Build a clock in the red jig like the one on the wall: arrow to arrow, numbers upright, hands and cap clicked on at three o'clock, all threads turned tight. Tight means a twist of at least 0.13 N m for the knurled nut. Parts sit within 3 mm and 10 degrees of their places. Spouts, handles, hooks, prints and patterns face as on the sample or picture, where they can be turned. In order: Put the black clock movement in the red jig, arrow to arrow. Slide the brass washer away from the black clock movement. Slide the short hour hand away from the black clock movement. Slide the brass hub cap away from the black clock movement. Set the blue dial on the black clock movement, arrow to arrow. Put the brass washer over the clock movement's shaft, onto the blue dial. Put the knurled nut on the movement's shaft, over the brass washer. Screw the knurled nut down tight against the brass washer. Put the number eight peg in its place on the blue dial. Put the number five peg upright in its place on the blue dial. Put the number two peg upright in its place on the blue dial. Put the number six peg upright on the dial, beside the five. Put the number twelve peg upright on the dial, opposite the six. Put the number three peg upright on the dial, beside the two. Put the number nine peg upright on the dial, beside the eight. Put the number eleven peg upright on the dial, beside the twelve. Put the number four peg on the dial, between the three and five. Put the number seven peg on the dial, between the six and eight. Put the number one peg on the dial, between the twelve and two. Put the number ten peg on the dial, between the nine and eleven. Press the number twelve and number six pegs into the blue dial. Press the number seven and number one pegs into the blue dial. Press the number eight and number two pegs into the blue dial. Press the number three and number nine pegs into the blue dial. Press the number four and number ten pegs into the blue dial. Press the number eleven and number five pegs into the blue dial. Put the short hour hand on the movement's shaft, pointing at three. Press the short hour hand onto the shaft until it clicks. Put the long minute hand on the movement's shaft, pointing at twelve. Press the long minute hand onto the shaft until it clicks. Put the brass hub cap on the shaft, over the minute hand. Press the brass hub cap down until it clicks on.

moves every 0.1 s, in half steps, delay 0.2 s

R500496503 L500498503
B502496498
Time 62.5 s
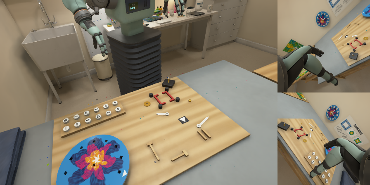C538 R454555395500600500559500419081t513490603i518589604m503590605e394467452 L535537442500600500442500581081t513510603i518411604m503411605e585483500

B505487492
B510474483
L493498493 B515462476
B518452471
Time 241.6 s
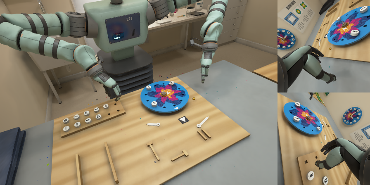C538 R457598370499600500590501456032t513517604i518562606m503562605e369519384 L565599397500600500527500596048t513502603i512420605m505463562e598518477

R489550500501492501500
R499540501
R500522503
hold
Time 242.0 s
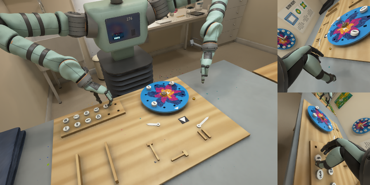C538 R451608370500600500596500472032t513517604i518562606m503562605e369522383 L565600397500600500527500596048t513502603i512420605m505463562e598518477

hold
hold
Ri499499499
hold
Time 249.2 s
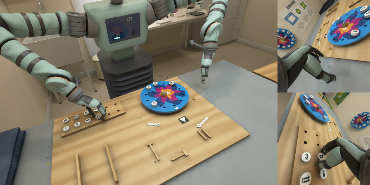C538 R445610355500600500596500472032t513517604i518561605m503561605e370520383 L565600397500600500527500596048t513502603i512420605m505463562e597518477

R500498503m501500500
Rt500504500i500497500m501496500
Rt500505500i500496500m500495500
Ri500496500
Rt500505500i500496500m500495500
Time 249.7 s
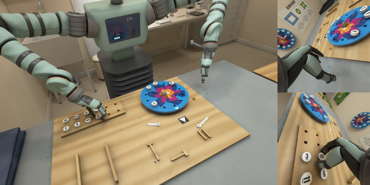C538 R445610355500600500596500472028t513519604i518559605m504559605e371520383 L565600397500600500527500596048t513502603i512420605m505463562e597518477

Rt500505500i500496500m500495500
Rt500505500i500496500
Rt500502500i499500500m500499500
Rt501507498i499497499m500498499
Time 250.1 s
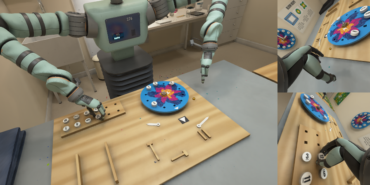C538 R445610355500600500596500472020t512522605i518555605m503554605e371520383 L565600397500600500527500596048t513502603i512420605m505463562e597518477

Rt501513496i499493498m500496498
Rt502516495i500491497m500495498
R500492503t501513496
R500474503t500509497i500493498
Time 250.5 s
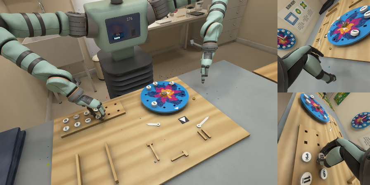C538 R445610355500600500596500472017t513524604i517554605m503554605e371520383 L565600397500600500527500596048t513502603i512420605m505463562e597518477

R506454503t500509498
R525436504
R554434507
R587458511
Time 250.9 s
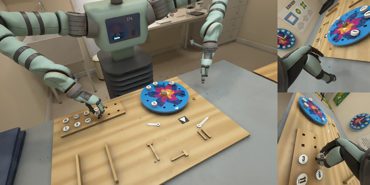C538 R447604355500600500596500472017t513524604i518553605m503553605e369519385 L565600397500600500527500596048t513502603i512420605m505463562e598518477

R613484512
R621496512t500511497
R621498512t501513496i499493498
R620496513t501515496i499492498m501495498
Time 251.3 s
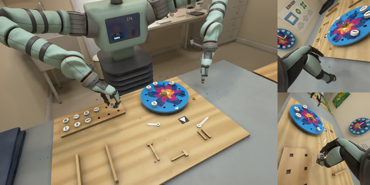C538 R470597357499600500596501472017t513524604i518553605m503553605e386515374 L565600397500600500527500596048t513502603i512420605m505463562e597518477

R617496513t501515495i499491497m501494498
R619498512
R621498512
R621498512e618514493
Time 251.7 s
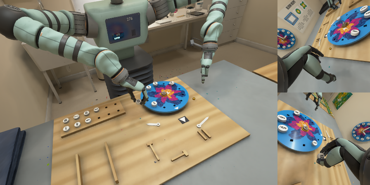C538 R497597359499600500596501472016t513524604i517553605m504553605e409517366 L565600397500600500527500596048t513502603i512420605m505463562e597518477

R613502512e610512503
R597512510
R573524508
R537532504
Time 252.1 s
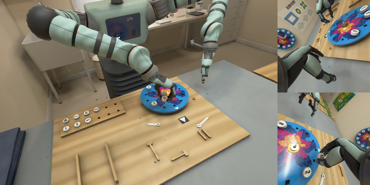C538 R521598362499600501596501472016t513524604i517553605m504553605e433520367 L566600397500600500527500596048t513502603i512420605m505463562e598518477

R510530502
R497518500t500511497i500493498m500495498
R497504500t500510497i500494498m500496498
hold
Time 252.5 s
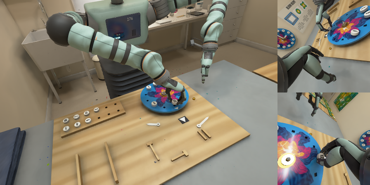C538 R527604362500600500596501472017t513524604i517553605m504553605e439526367 L565600397500600500527500596048t513502603i512420605m505463562e598518477

hold
R499498501
R497502500
R497504500
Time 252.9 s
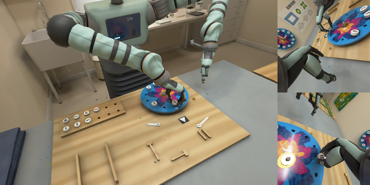C538 R527604362500600500596500472017t512524604i518553605m503553605e439526367 L566600397500600500527500596048t513502603i512420605m505463562e598518478

R499504501
R497504503
R497502503
hold
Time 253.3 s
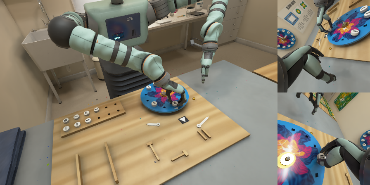C538 R527606362500600500596500472017t512524604i518553605m503553605e439527367 L565600397500600500527500596048t513502603i512420605m505463562e598518477

Rt501512497m500495499
R496500501t501514496i500493498
Rt502515496i500492498m500494498
Rt501511497i500494498m500496498
R499498501t500503499i500498499m500498499
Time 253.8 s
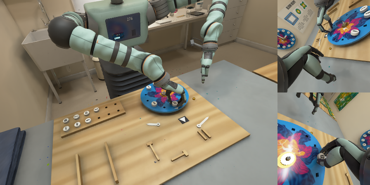C538 R527606362500600500596500472017t512524604i518553605m503553605e439527367 L565600397500600500527500596048t513502603i512420605m505463562e598518477

R499496501t500499500i499500500m500501500
Rt500498500i499501500
R497492503t500498500i500502500m500502500
R496476501t500498500i500503500m500503500
